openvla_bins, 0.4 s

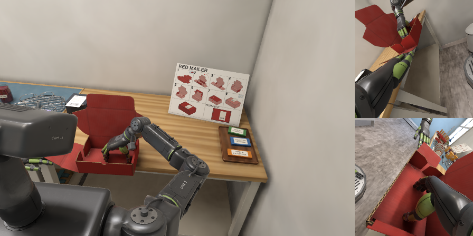R -268 185 1014, -9 81 58, -100 -9 -2, 81, tips 16 -3 124, 21 94 126, 4 93 125, -13 95 122, -27 95 107. L -604 231 930, 11 76 64, -89 36 -28, 28, tips 56 -104 74, 26 -141 99, 5 -153 103, -17 -145 98, -40 -123 85. Base. Camera 1587, 7 -82 -57

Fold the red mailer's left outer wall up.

128 128 128 128 128 128 209 128 128 128 128 128 128 128 128 128 128 128 128 128 128 128 156 80 130 124 169 157 80 128 128 128 129 126 126 127 127 127 128 128 128 128 128 128 128 128 128
